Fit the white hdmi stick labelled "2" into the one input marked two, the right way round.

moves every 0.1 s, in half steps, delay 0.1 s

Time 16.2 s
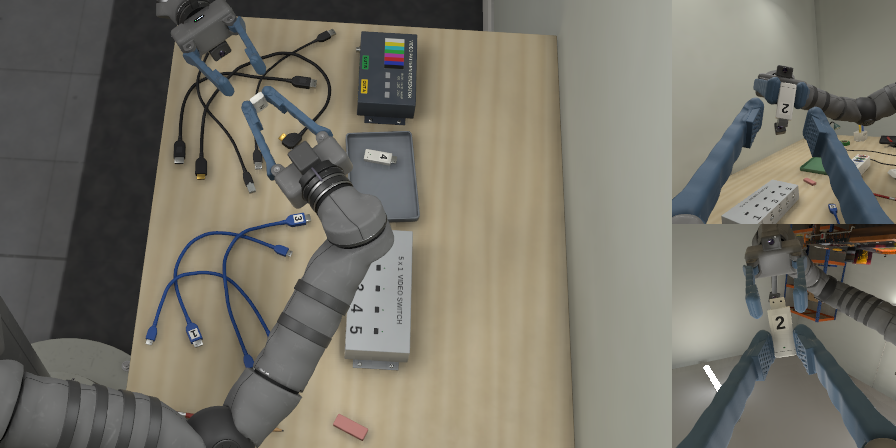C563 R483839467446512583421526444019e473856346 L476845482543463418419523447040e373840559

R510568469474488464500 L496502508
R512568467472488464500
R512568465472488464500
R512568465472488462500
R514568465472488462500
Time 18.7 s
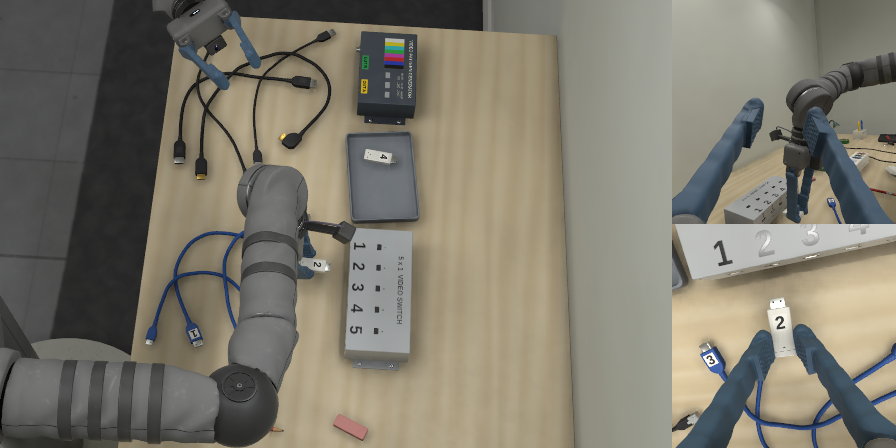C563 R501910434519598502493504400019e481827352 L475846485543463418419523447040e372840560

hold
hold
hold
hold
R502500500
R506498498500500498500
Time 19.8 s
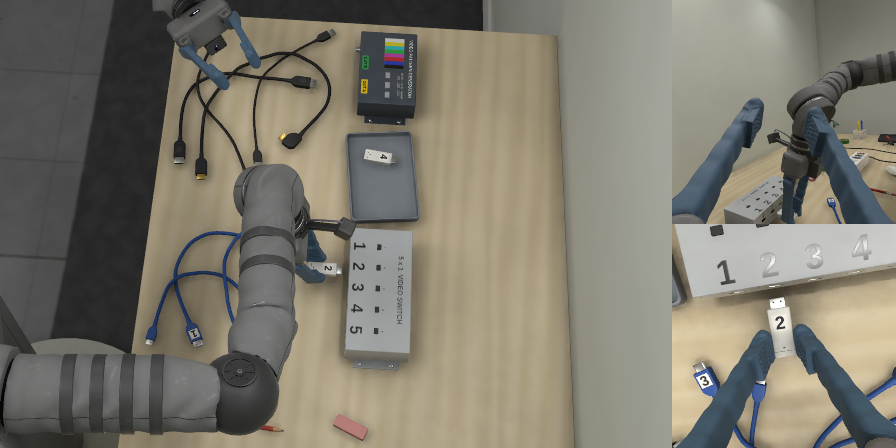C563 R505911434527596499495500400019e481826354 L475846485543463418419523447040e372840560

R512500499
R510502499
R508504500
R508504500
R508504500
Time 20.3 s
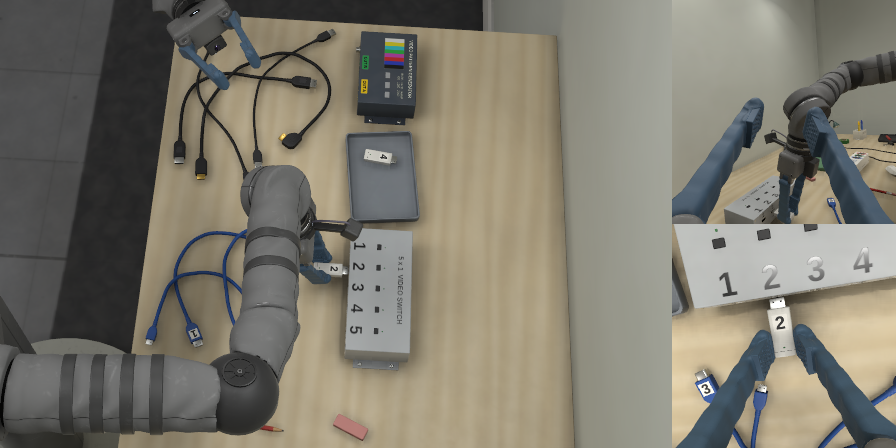C563 R507912434527596499495500400019e481826354 L475846485544463418419523447040e372840560

R508502498
R510502499
R514500499
R518500499
R520500499
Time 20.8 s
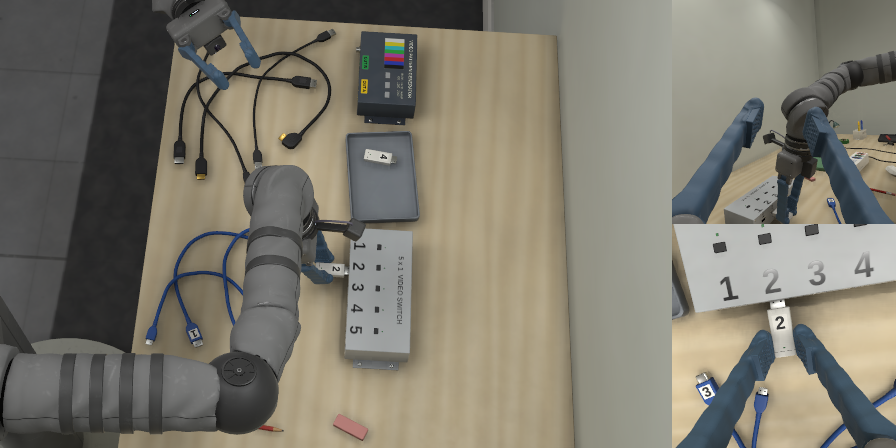C563 R508912434526597499495500400019e481826355 L475846485543463418419523447040e372840560

R522502499500498498500
R524502497
R524502499
hold
hold
R514502499
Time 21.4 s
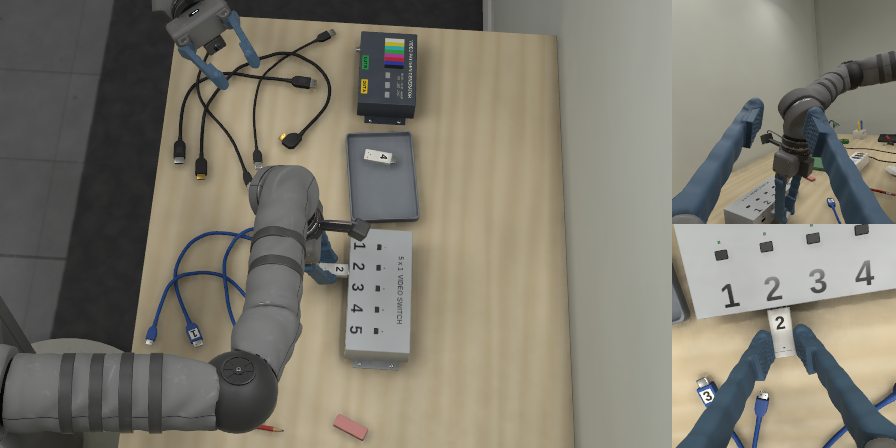C563 R510912434526597499496500400019e481826355 L475846485543463418419523447040e372840560

R508502498 L502502500
R502502500
R498500500
R496500500
hold
hold
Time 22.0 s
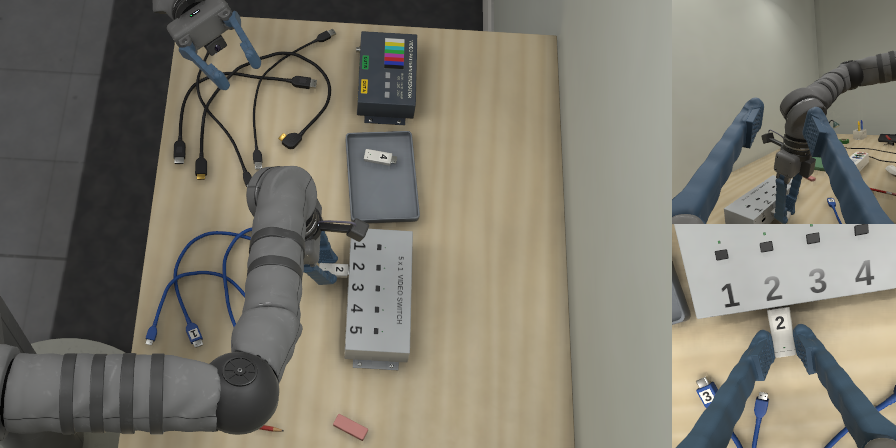C563 R510912434527596499496500400019e481826354 L475847485543463418419523447040e372840560

hold
R498500500
R498500500500500500529
hold
hold
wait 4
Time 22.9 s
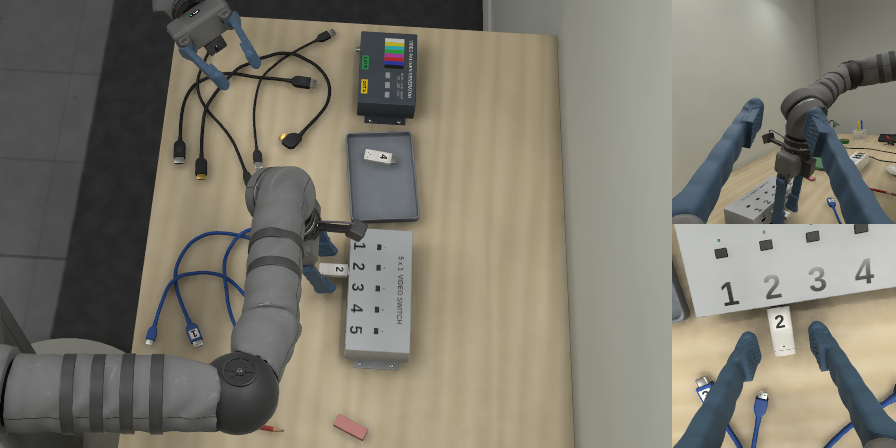C563 R509912433527596499496500400048e481826354 L475847485543463418419523447040e372840560

R498492500
R492484502
R484466501e500484496
R474452502e500476494
R464434502
R452426503
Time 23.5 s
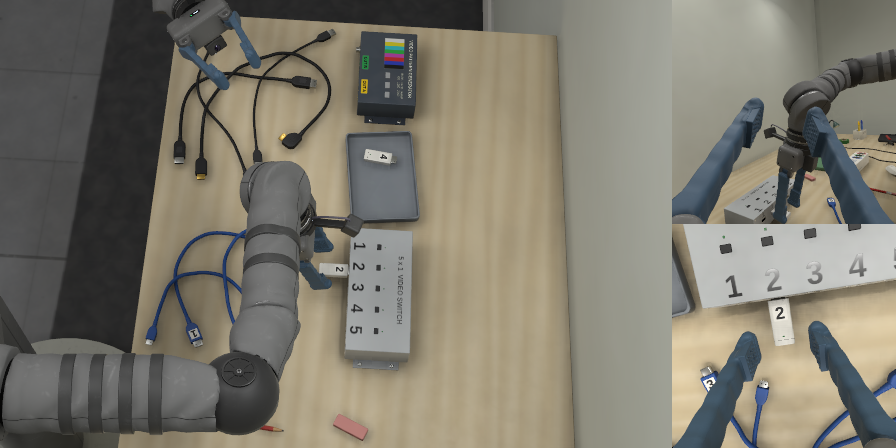C563 R507907434527596499496500400048e481824354 L475847485543463418419523447040e372840560

R446422503
R446428503
R456444501
R470462502
R484480501
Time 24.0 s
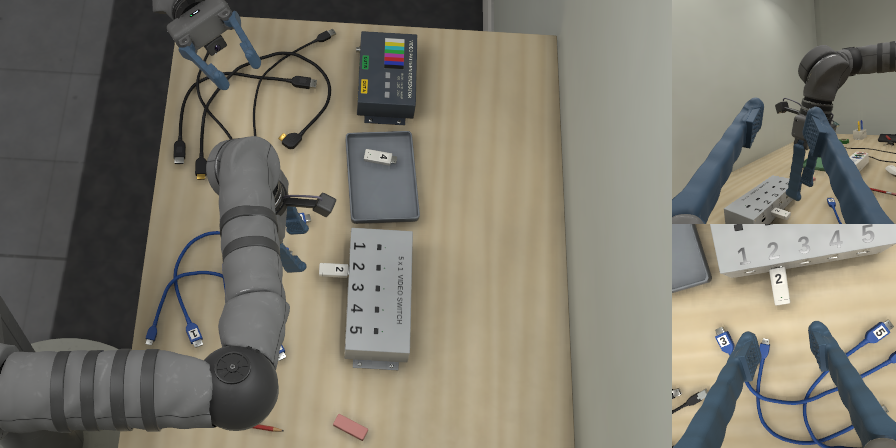C563 R497892434527596500496501400048e481814352 L475847485543463418419523447040e372840560

hold
hold
hold
hold
hold
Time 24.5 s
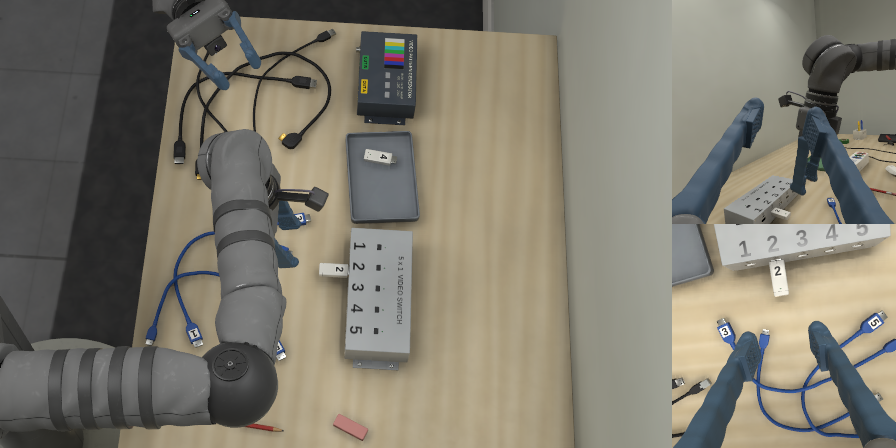C563 R494889434527596499496500400048e481812353 L475847485543463418419523447040e372840560

hold
hold
hold
hold
hold
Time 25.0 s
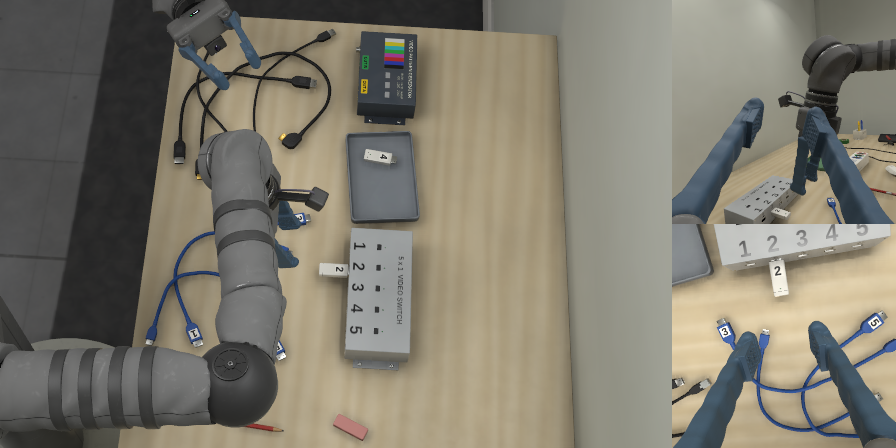C563 R494889434527596499496500400048e481812353 L475847485543463418419523447040e372840560

done
